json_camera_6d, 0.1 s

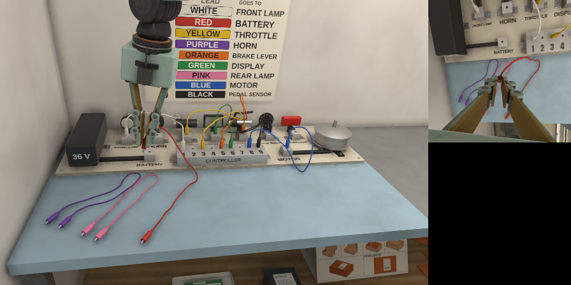R -186 -15 827, -18 85 50, 98 19 4, 11. Base. Camera 1414, 6 -87 -49
{"arm": {"position": [-0.186, -0.015, 0.827], "rotation": [0.057, -0.495, 0.867, 0.982, 0.186, 0.042], "gripper": 0.011}, "base": [0.000, 0.000, 0.000]}

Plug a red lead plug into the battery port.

{"arm": {"position": [-0.190, -0.036, 0.864], "rotation": [0.023, -0.660, 0.751, 0.987, 0.134, 0.088], "gripper": 0.000}, "base": [0.000, 0.000, 0.000]}
